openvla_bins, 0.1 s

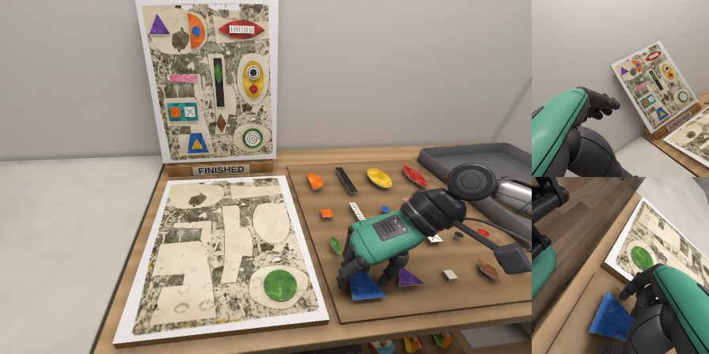R 168 181 427, -3 81 59, -99 5 -12, 40, tips 15 9 124, 15 84 125, 6 44 74, -10 40 66, -21 39 59. L -404 12 167, 35 29 89, -17 96 -25, 96, tips 15 12 123, 21 -106 124, 4 -106 125, -13 -107 122, -28 -104 102. Base. Head -9 26. Camera 421, 3 -81 -58

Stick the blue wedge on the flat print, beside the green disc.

128 128 128 128 128 128 103 128 129 128 128 125 128 128 128 128 128 128 128 128 128 128 128 128 128 128 128 128 255 128 128 128 128 128 128 128 128 128 128 128 128 128 128 128 128 128 128 128 128
